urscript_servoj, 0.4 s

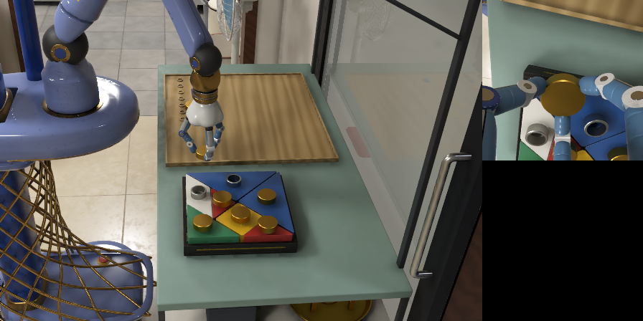R joints 7 27 -27 120 20 38 -29, 400 -193 944, 0 1 -100, 95 -32 0, 38, tips 0 -26 146, 24 13 146, -24 14 145. Torso joints 584. Base. Camera 311 -1436 1796, 12 81 -58, 99 -11 5
servoj([0.1193, 0.4698, -0.4744, 2.0861, 0.3522, 0.6652, -0.5065])
rq_move(187)
set_thumb([0.000, -0.026, 0.146])
set_index([0.024, 0.013, 0.146])
set_middle([-0.024, 0.014, 0.145])
set_torso([0.584])
set_base([0.000, 0.000, 0.0000])

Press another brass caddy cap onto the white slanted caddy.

servoj([0.3583, 0.5393, -0.4567, 1.9335, 0.3509, 0.7431, -0.7478])
rq_move(213)
set_thumb([0.000, -0.004, 0.135])
set_index([-0.006, -0.003, 0.128])
set_middle([0.005, -0.002, 0.128])
